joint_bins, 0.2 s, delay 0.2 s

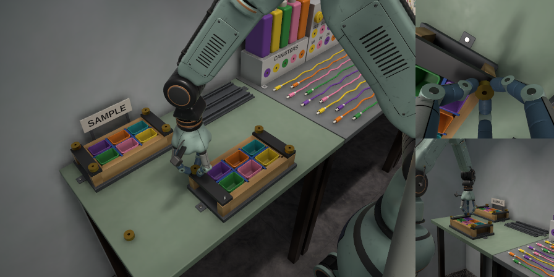R joints -25 27 110 -7 35 31, 398 198 860, 0 -1 -100, 100 1 0, 18, tips 0 -17 145, 15 8 146, -14 9 146. Torso joints 251. Base. Camera -93 534 1496, 59 -46 -67, -65 -76 -5

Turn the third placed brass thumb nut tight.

128 128 128 129 129 210 36 128 128 128 128 128 128 128 128 128 128 128 128 128
